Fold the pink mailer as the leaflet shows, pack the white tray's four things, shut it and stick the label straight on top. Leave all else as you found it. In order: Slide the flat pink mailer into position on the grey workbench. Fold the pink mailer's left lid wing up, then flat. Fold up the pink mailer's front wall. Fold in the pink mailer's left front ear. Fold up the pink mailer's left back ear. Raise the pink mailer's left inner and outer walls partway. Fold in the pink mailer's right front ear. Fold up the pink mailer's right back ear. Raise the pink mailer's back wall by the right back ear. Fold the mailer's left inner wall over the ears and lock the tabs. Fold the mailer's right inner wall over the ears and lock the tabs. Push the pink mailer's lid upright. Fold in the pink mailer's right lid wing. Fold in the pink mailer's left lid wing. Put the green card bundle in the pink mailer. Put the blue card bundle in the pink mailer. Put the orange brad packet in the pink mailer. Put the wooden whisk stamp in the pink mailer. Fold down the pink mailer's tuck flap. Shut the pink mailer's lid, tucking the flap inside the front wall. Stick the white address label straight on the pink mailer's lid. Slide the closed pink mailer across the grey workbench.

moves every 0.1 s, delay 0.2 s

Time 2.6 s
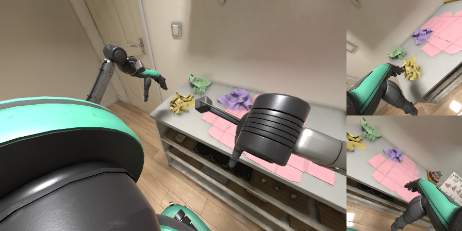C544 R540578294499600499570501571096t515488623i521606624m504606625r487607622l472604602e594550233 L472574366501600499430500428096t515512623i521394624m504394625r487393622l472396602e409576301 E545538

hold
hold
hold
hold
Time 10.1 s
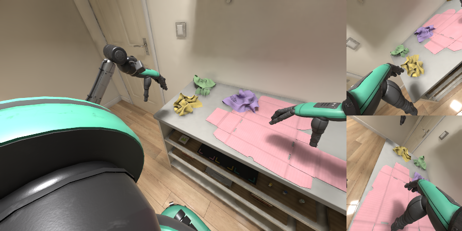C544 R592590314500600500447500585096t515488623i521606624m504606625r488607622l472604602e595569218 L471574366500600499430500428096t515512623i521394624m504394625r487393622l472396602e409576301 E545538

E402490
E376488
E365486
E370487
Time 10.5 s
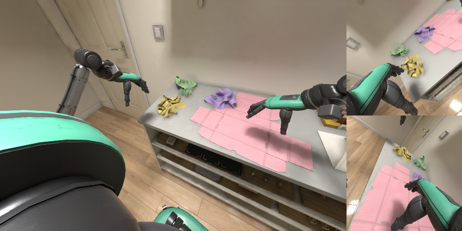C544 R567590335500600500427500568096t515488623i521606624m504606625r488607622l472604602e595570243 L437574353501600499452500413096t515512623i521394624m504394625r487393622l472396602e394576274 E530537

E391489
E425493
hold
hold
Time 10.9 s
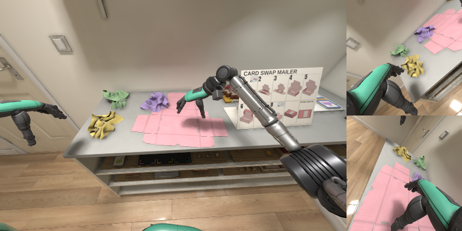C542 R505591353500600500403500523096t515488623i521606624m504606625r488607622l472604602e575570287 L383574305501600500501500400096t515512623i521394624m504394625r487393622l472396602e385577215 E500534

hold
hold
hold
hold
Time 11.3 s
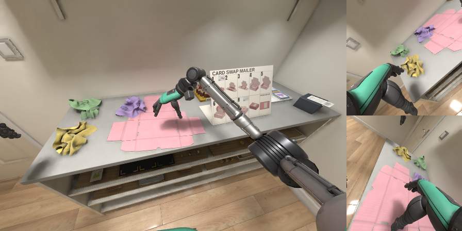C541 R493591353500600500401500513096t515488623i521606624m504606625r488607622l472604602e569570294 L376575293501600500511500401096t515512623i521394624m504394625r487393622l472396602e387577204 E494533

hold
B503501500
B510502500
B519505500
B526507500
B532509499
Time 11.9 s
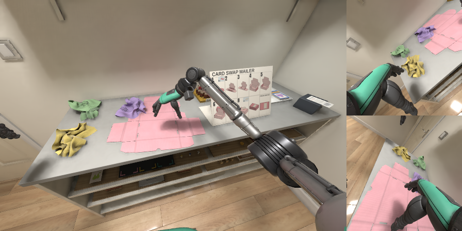C541 R493590353500600501401500513096t515488623i521606624m504606625r488607622l472604602e569571295 L376574294501600500511500401096t515512623i521394624m504394625r487393622l472396602e386577205 E494533

B535509499
R500499500 B535509499
B531508500
B525506500
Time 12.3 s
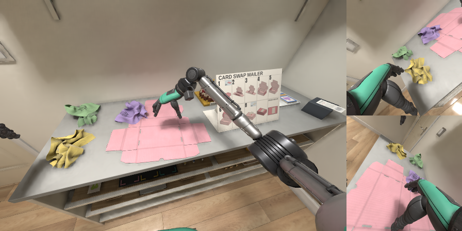C541 R493591353500600500401500513096t515488623i521606624m504606625r488607622l472604602e570570294 L376575293501600500511500401096t515512623i521394624m504394625r487393622l472396602e387577204 E494533

B516504500
hold
hold
hold
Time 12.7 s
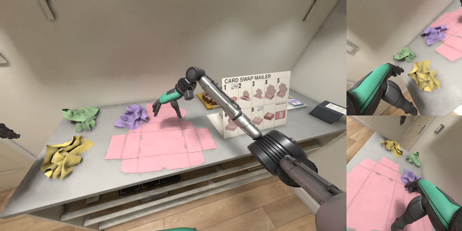C542 R493591353500600500401500513096t515488623i521606624m504606625r487607622l472604602e570570293 L376575293501600499511499401096t515512623i521394624m504394625r487393622l472396602e387577203 E494533

hold
hold
hold
hold
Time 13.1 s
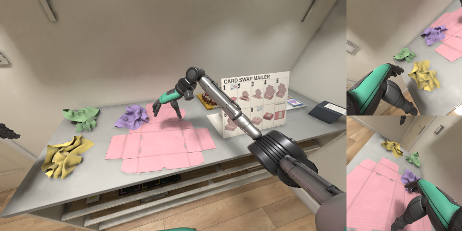C541 R493591353500600500401500513096t515488623i521606624m504606625r488607622l472604602e569570294 L376575293501600500511500401096t515512623i521394624m504394625r487393622l472396602e387577204 E494533

hold
L508502509501504501500t500498501i500502501m500502500r500503500l500502501
L516505520502507502500t500492502i500504501
L525508530502511503500t500499500i500502500m500502500l500501500
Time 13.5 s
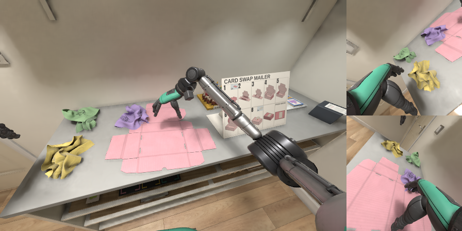C541 R493591353500600500401500513096t515488623i521606624m504606625r488607622l472604602e569570295 L377575295500600500509500400096t515512623i521395624m504394625r487394622l472396603e386577205 E494533

L530509536503514504500t500501500
L533510539504515504500l500500501
L534510541504515504500i500499500l501502501
L534510541504516504500
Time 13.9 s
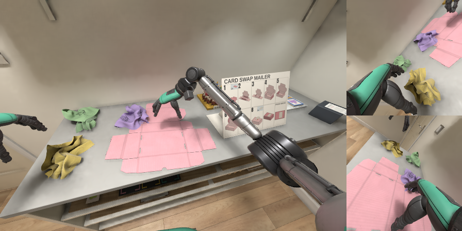C541 R493591353500600500401500513096t515488623i521606624m504606625r488607622l472604602e569570294 L389579309496600504491503400096t515510624i521397625m504396625r487396622l472398603e382571210 E494533

L534510541504516504500l500501501
L533511541504515504500e493483532
L532511541505515504500l500499500e503502538
L533511541505515503500l500498499
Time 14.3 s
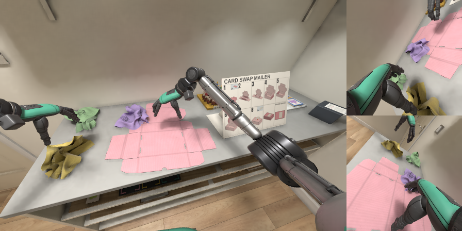C541 R493591353500600500401500513096t515488623i521606624m504606625r488607622l472604602e569570294 L402584326491599509469505405096t515510624i521396625m504396625r487396622l472399604e377561222 E494533

L534511542505516503500
L535510542505516504500
L535510542504516504500
L535510541504516504500
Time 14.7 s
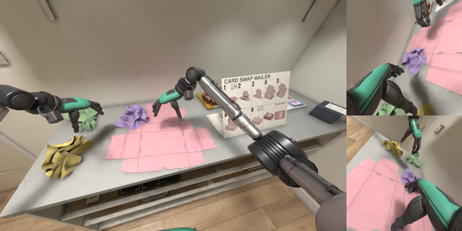C541 R493591353500600500401500513096t515488623i521606624m504606625r488607622l472604602e569570294 L416588343488598517448508415096t515510624i521396625m504396625r487396622l472397603e383569240 E494533

L535510541504516504500
L535511541505516504500
L534511541505515504500
L533510540504515504500
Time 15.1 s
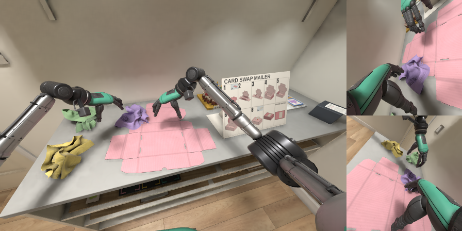C541 R493591353500600500401500513096t515488623i521606624m504606625r488607622l472604602e569570294 L430593361487596524430508429096t515510624i521396625m504396625r487396622l472397603e395573258 E494533

L531509538504515504500
L527507531504512503500
L520506523503509502500
L511503512
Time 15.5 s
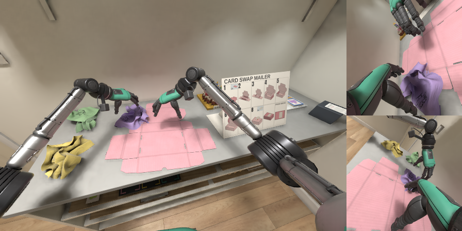C541 R493591353500600500401500513096t515488623i521606624m504606625r488607622l472604602e569570294 L442597376487594531417507445096t515510624i521396625m504396625r487396622l472397603e407571271 E494533

L504500504
hold
hold
hold
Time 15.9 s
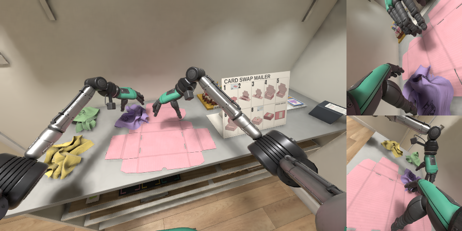C541 R493591353500600500401500513096t515488623i521606624m504606625r488607622l472604602e569570294 L445597379488594532415507449096t515510624i521396625m504396625r487396622l472397603e410570274 E494533

hold
L501511501
L501523501500501501500
L501529501
L501526502
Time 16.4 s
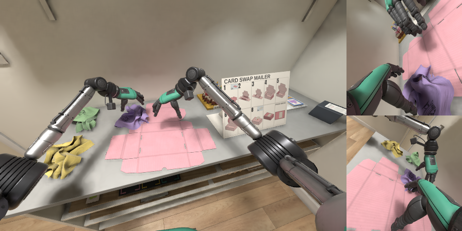C541 R493591353500600500401500513096t515488623i521606624m504606625r488607622l472604602e569570294 L445600380488594532415507448096t515510624i521396625m504396625r487396622l472397603e411571274 E494533

L501521501
L501516500
L500514500
L500512500
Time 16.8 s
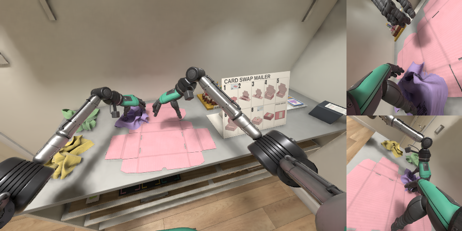C541 R493591353500600500401500513096t515488623i521606624m504606625r488607622l472604602e569570294 L446611380487594532414506449096t515510624i521396625m504396625r487396622l472397603e413574273 E494533

L500508499
hold
hold
hold
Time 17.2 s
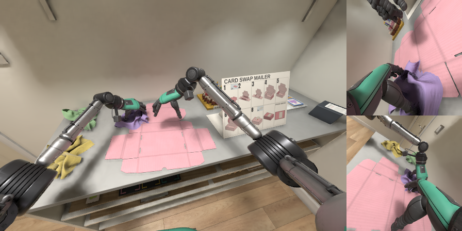C541 R493591353500600500401500513096t515488623i521606624m504606625r488607622l472604602e569570294 L446615380487594533414506449096t515510624i521396625m504396625r487396622l472397603e414575273 E494533

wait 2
L500501500t500493501i500508501m500505500r500505500l500504502
L500502500t500488501i500513501m500511500r500511500l500508504
L500503500t500488500i500513500m500512500r500512500l500508504
L500503500t500490500i500510500m500512500r500512500l500507503
L500504500t500490500i500511500m500512500r500512500l501509503
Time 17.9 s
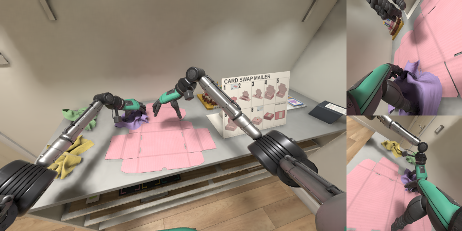C541 R493591353500600500401500513096t515488623i521606624m504606625r488607622l472604602e569570294 L446615380487594533414506449080t515501625i521407626m504404625r488404622l472403606e414575273 E494533

L500504500t500488500i500512500m500512500r500512500l501510502
Lt500489500i500511500m500512500r500512500l500512501
L500501499t500491500i500512500m500512500r500512500l500511500
Lt500491500i500512500m500512500r500512500l500510499
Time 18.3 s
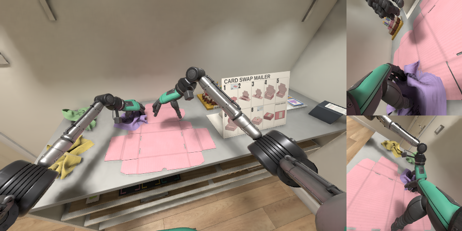C541 R493591353500600500401500513096t515488623i521606624m504606625r488607622l472604602e569570294 L446617380488594533414506449052t515487625i521420626m504420625r488420622l473415610e414575273 E494533

Lt500491500i500513500m500512500r500512500l500510500
Lt500489500i500512500m500511500r500510500l500512500
Lt500489500i500507500m500505500r500505500l500511500
Lt500495499i500505499m500504499r500503500l500505500
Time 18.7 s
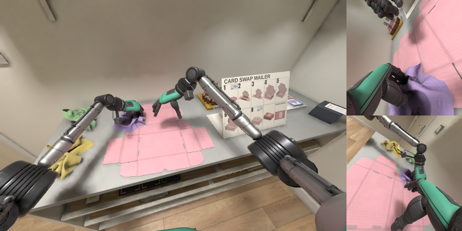C541 R493591353500600500401500513096t515488623i521606624m504606625r488607622l472604602e569570294 L446617380488594533414506449026t515476625i521434626m504435626r488435622l472429609e414576273 E494533

Lt500497499m500501500r500502500l500503500
Lt500495498i500506498m500503499r500507500l500507500
Lt501490497i500508498m500503499r500507500
Lt501487496i500508498m500504499
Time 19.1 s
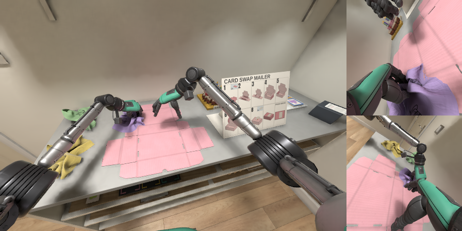C541 R493591353500600500401500513096t515488623i521606624m504606625r488607622l472604602e569570294 L446617380487594533414506449013t515468624i521440625m504440625r488440622l472438609e414575273 E494533

hold
Ll500501500
Lt500496499r500501500l500502500
Rt500501500i500499500m500499500r500499500l500499500 Lt500498500r500502500
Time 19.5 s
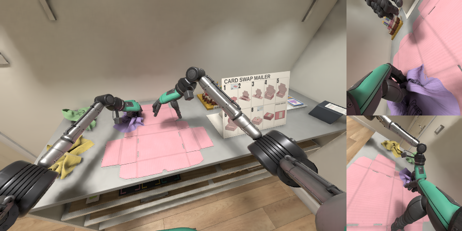C541 R493591353500600500401500513096t515488623i521606624m504606625r488607622l472604602e569570294 L446617380487594533414506449000t516459622i521445624m504444624r488446622l472444609e414575273 E494533

R500508495500497500500t500506501i500494501m500493500r500493500l500495503 Lt502487495i499510497m500504499
R499520489500494500500t500509501i500492501m500488500r500488500l500492504 Lt504473486i499517492m500508496l500501500
R499533483500490500500t500508501i500493501m500489500r500490500 Lt505468482i499521490m501509496r500501500l500501500
R498540479500488500500t500506500i500495500m500495500r500495500l500499501 Lt505468482i497522490m501507497r500501500l500502500
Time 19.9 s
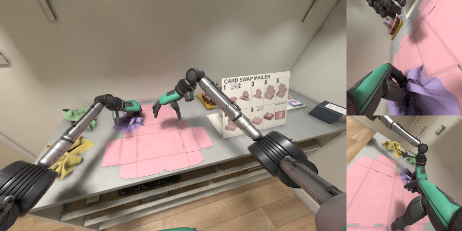C541 R493594351500600500400500509090t515494624i521600625m504599625r488599622l472600605e570572293 L446617380487594533414506449000t516458622i523445625m504447623r488448622l472446609e414575273 E494533

R498540480500488500500t500503500i500499500m500500501r500498500l500498501 Lm501507497r500502500
R498534483500490500500t500514501i500493501m500497500 Lt506469482i498524489m500509497r500502500l500502500
R499526490500494500500t500501500i500499500m500499500 Lt506469481i498525488r500502500l500502500
R500520495i500499500 Lm500510496r500502500
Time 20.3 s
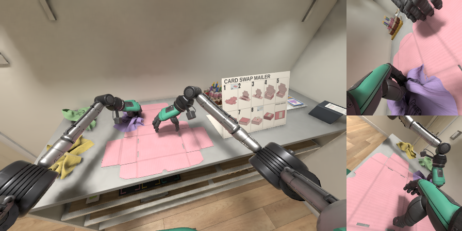C541 R493610343500600500400500493077t515502625i521594626m504594626r488594622l472594607e571579288 L446617380487594533414506449000t515455621i521445626m504447623r487450622l472448609e414575273 E494533

R500516499500499500500 Lt506468481i497526488r500502500l501502500
R500516499 Lm501510495
R500516500 Lt506467480
R500516500 Li497527487m502510495
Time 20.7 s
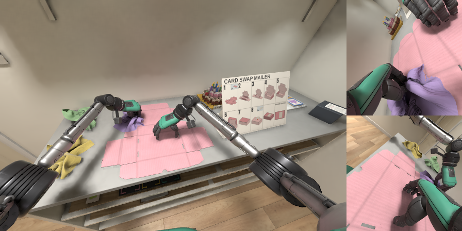C541 R492618342500600500400500491077t515501624i521593626m504593626r488594622l472593608e571581286 L446617380487594533414506449000t515455622i522445626m503448624r487452622l473450609e414575273 E494533

R501515500
Li497527487
Ri500501499 Lt506466480m502510495
Rm499502500
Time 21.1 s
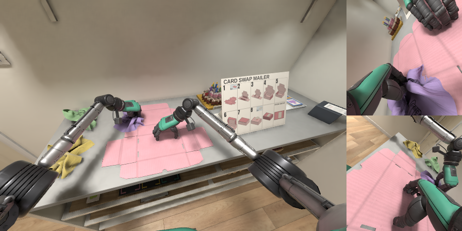C541 R492619343499600501400499491077t515500624i521592626m504592625r488594622l472593608e571582287 L446617381487594533414506449000t514456622i521446626m502449624r487452622l473451609e414576274 E494533

Rm499503501
Ri500502500 Li497528486m503511495
Rm499504501 L500501503t507466479
L500502504
Rt500501501 L500502504
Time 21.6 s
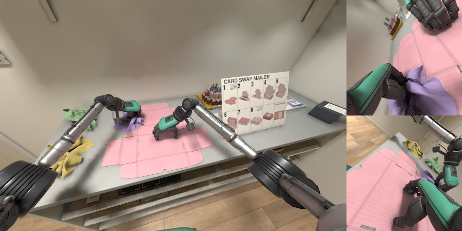C541 R492619343499600501400499491077t515500624i521592625m504592625r488594622l472593608e571582287 L446617380487594533414506449000t514455622i522445627m502449625r487453622l473451609e414576274 E494533

Rm499505502
Rt500501501
Ri500502500
L498501502
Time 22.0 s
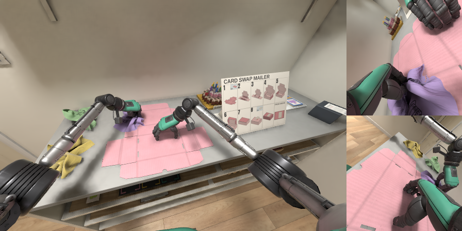C541 R492619343499600501400499491078t515500625i521594625m504592625r488594622l472593608e571582287 L446617381487594533414506449000t515455622i522445627m502449625r487453622l473451609e415575274 E494533

Rt500502500i500499500m499507501 L493501500
L486500499
L483500498
Rm498507502 L482499498
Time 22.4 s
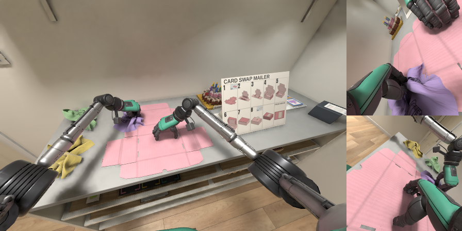C541 R492619343499600501400499491078t515500625i521594625m504592625r488594622l472593608e571582287 L443617380487594533414506449000t515455622i522445627m502449625r487453622l473451609e413575273 E494533

L482499498
Rm498508502 L482499499
L482500499500500500500
L481500499
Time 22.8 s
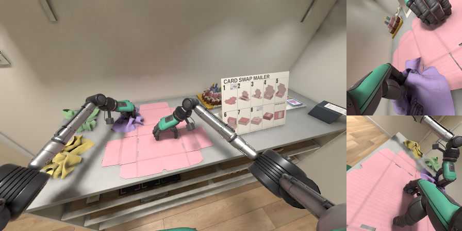C541 R492619343499600501400499490077t515501625i521593625m504593625r488594622l472593608e571582287 L436616379488594533414507449000t515455622i522445627m502449625r487453622l473451609e410575271 E494533

L486500500
Rt503498500
Rt504496500m499501501 L495501502
Rt505496499
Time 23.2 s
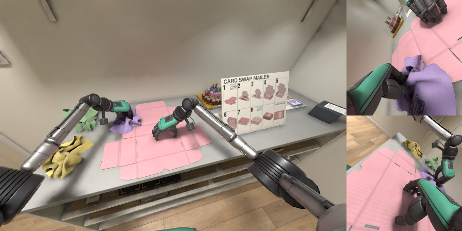C541 R492619343499600502400499490076t512504625i521593625m504597626r488594622l472593608e571582287 L433615378488594533414507450000t515453622i523443627m502449625r487453622l473451609e408575270 E494533

Rt506495499m499500500
Rt506494500m499499501
Rt507494500m498498501 L497501502
Rt508494500m498498501 L502497502
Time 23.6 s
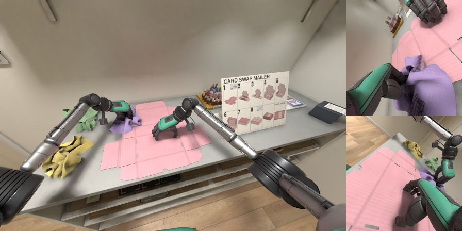C541 R491619343499600502401499490077t512503624i521593625m504597625r488594622l472593608e570582287 L432615378488594533414507449000t515453622i523443627m502449625r487453622l473451609e408575270 E494533

Rm498497501 L508491502
Rt509494500 L510486502
Rt509494500m498497501 L510483501
Rt510494500m498497501 L508482500
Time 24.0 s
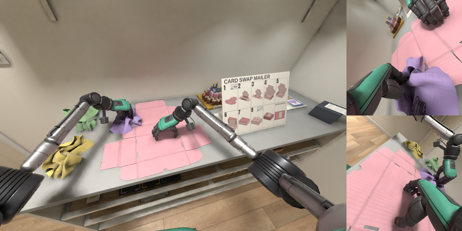C541 R491619343499600502401499490078t512501624i521593625m504596625r488594622l472593608e571582287 L435612378488594533414506449000t515453621i523443627m502449625r488453622l473451609e408575270 E494533

Rm499496501 L507482499t504473485i496527488m502510495
L504487499t504475486i496526489m502509495
Lt505471483i496528487m503510494
Rt507499501m499495502 Lt506467479i495530485m503512493
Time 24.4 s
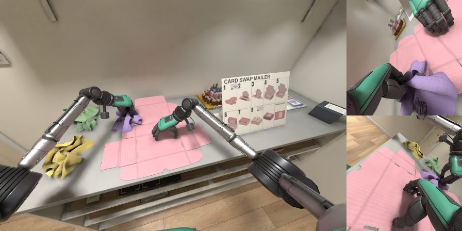C541 R491619343499600502401499489082t516497624i521593625m504596625r488594622l472593608e571582287 L438605377487593533414506449000t515453622i523443627m502449625r488453622l473451609e407573270 E494533

hold
Rt506500501m499494502 L501500502
Rt501504501i500497501m499497501
Rt500514501i500493501m500496500
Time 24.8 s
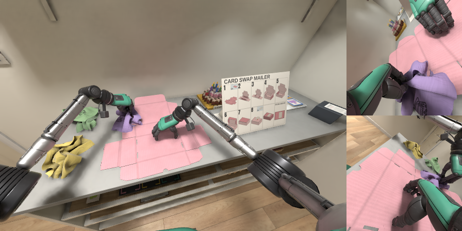C541 R491619343499600502401499489081t516498625i521593625m504595625r488594622l472593608e571582287 L438605377488594533414506449000t516453622i523444627m504448625r488453622l473451609e408573270 E494533

Rt500524500i500489501m500493500
Rt501529499i500486500m500491500
Rt501536497i500482500m500490500
Rt501530497i500485500
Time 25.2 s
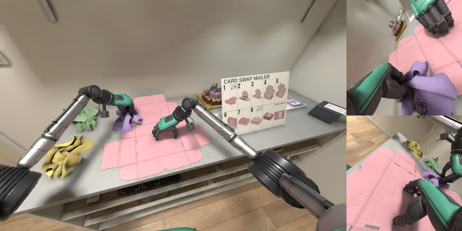C541 R492619343500600501400500491074t515503625i521591626m504592625r488594622l472593608e571582287 L438605377487594533414506449000t516453622i523444627m504448625r488453622l473451609e407573271 E494533

Rt501518498i500493500m500499500
Rt501504499i500499500m500503500
Rt501494500i500503500m500504500
Rt500492501i500505500m500504500
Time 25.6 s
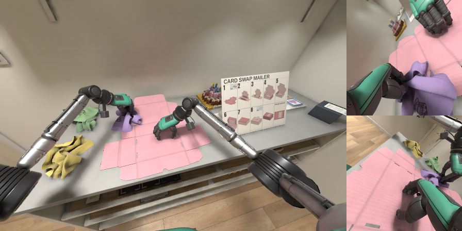C541 R492619343499600501400500491053t515518624i521584625m504587625r488594622l472593608e571582287 L438605377488594533414506449000t516453622i523444627m504448625r487453622l473451609e407573271 E494533

Rt500490501i500506500
Rt500489501i500507500m500502500
Rt500488501i500508500
Rt500487500m500501500
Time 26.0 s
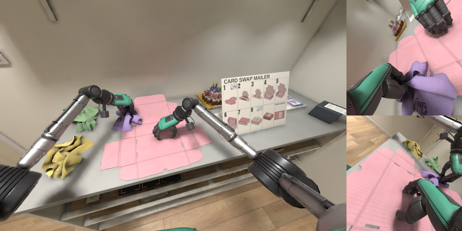C541 R492619343499600501400500491055t515517624i521583625m504591625r488594622l472593608e571582287 L438605377488594533414506449000t515453622i523444627m504448625r487453622l473451609e407573271 E494533

Ri500509500m500501500
Rt500487500
Li495530486
Rt500486501m500501500
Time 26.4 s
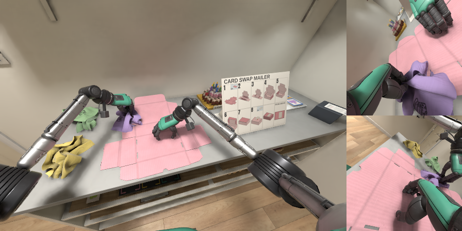C541 R492619343499600501400499491058t515515624i521584625m504592625r488594622l472593608e571582287 L438605377488594533414507449000t515453622i523444627m504448625r488453622l473451609e407573271 E494533

hold
hold
hold
hold
